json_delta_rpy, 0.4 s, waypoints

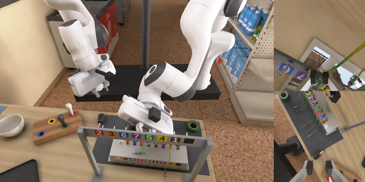R 463 -214 237, 28 32 -91, 81 -58 5, 26. L 694 -43 255, 99 -14 -2, 10 81 -57, 13. Camera 977 -63 696, -75 -1 -67, 1 100 -2

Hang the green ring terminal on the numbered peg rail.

{"right": {"position": {"x": 0.1, "y": 0.0, "z": 0.0}, "grip": 0.82}, "left": {"position": {"x": -11.8, "y": 1.2, "z": 0.2}}}
